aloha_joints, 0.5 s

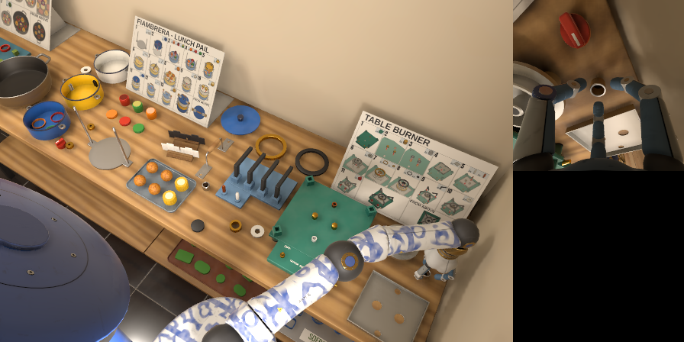R joints 19 80 -66 35 64 85 101, 593 -371 893, 0 0 -100, -89 -46 0, 42, tips 0 -29 147, 25 14 147, -25 14 146. Torso joints 551. Base. Camera -85 -157 2079, 50 29 -81, 50 -86 1
[0.333, 1.391, -1.151, 0.620, 1.125, 1.487, 1.764, 0.29, 0.000, -0.029, 0.147, 0.025, 0.014, 0.147, -0.025, 0.014, 0.146, 0.551, 0.000, 0.000, 0.000]

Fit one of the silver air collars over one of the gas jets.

[0.346, 1.413, -1.132, 0.611, 1.132, 1.476, 1.766, 0.16, 0.000, -0.019, 0.146, 0.015, 0.009, 0.145, -0.016, 0.009, 0.146, 0.551, 0.000, 0.000, -0.001]
